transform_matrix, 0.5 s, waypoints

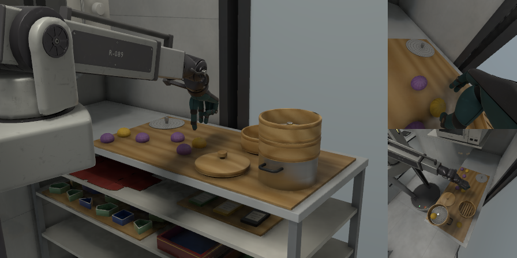R 662 284 91, -3 6 -100, 88 48 0, 58, tips 15 11 122, 24 84 123, 7 84 123, -9 32 79, -19 32 71. Base. Camera -195 -826 523, 57 76 -31, 79 -61 -2
matrix: -0.479 0.877 -0.035 0.662 0.875 0.480 0.059 0.284 0.069 -0.002 -0.998 0.091; gripper: 0.058; thumb: 0.015 0.011 0.122; index: 0.024 0.084 0.123; middle: 0.007 0.084 0.123; ring: -0.009 0.032 0.079; little: -0.019 0.032 0.071
base: 0.000 0.000 0.000

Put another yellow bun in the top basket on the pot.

matrix: -0.481 0.876 -0.035 0.662 0.874 0.483 0.064 0.284 0.073 0.000 -0.997 0.071; middle: 0.006 0.084 0.123; ring: -0.009 0.032 0.078; little: -0.018 0.033 0.070
